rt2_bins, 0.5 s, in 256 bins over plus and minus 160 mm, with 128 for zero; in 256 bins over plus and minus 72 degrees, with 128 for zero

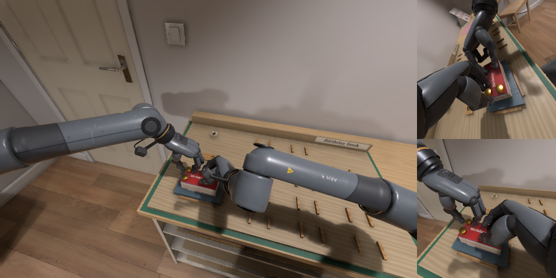R 457 25 93, 14 60 -79, 97 -23 0, 14, tips 17 32 124, 25 62 124, 6 62 125, -13 40 66. L 492 82 87, -1 1 -100, -1 100 1, 22, tips 15 -27 124, 25 -66 125, 6 -64 124, -13 -40 60. Base. Camera 132 3 559, 73 2 -68, 3 -100 0

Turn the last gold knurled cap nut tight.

0 128 128 128 128 128 128 215 128 128 128 128 128 128 128 128 128 128 128 128 128 127 129 128 127 191 255 130 125 128 128 135 128 128 131 128 128 128 133 128 128 128
